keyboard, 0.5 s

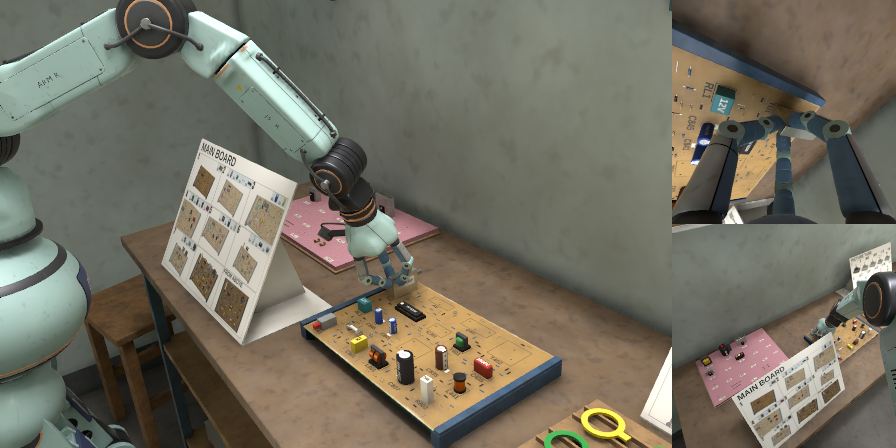R 48 557 1005, 30 94 19, 78 -35 52, 11, tips 0 -11 145, 13 7 146, -13 7 146. Base. Camera 626, -4 40 92, 100 9 0

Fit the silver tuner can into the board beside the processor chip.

> f1 z8 thumb 0 -9 2 index 15 5 5 middle -15 5 5
